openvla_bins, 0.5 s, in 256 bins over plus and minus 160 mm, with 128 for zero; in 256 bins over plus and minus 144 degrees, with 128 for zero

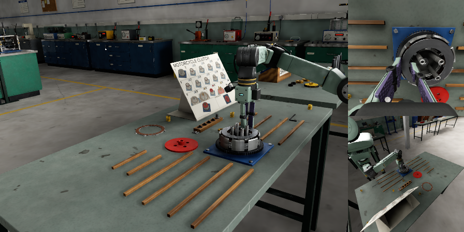R 266 29 1099, 5 95 31, -62 27 -74, 22. Base. Camera 468, -4 -95 -31

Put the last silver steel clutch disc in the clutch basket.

128 128 128 128 128 128 78 128 128 128
